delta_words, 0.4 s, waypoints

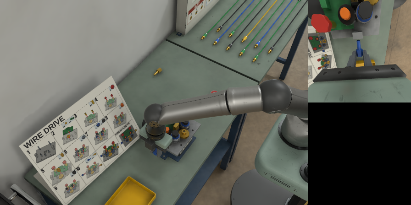R -5 1133 684, 0 100 0, 82 0 -58, 20. Base. Camera 1249, -1 78 63, 100 1 0

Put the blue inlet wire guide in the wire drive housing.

R right 6 up 1 away 8 close 20 B500500500
